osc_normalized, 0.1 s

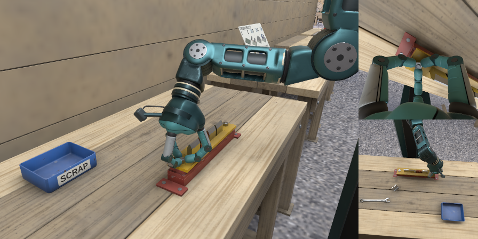R 372 31 47, 0 0 -100, -40 -92 0, 13, tips 0 -15 136, 13 7 136, -13 8 135. Base. Camera 301 563 389, 13 -91 -40, -99 -15 1

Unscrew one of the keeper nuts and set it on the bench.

[0.000, 0.000, 0.000, 0.000, -0.003, 0.287, 1.00, 0.000, -0.006, 0.001, 0.000, 0.000, 0.000, 0.000, 0.000, 0.000, 0.000, 0.000, 0.000]
